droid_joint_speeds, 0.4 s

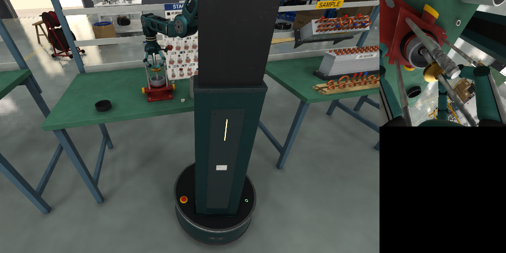R joints -50 30 66 -2 -95 -144, 297 337 939, -59 -15 -79, -77 -19 61, 74, tips 0 -110 136, 12 7 134, -11 6 134. Torso joints 811. Base. Camera -720 102 1328, 79 5 -62, 3 -100 -3

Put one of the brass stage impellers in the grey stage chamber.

[0.00, 0.03, -0.35, 0.00, 0.31, 0.01, 0.51, 0.000, -0.011, -0.010, 0.000, 0.000, 0.000, 0.000, 0.000, 0.000, 0.000, 0.000, 0.000, 0.000]
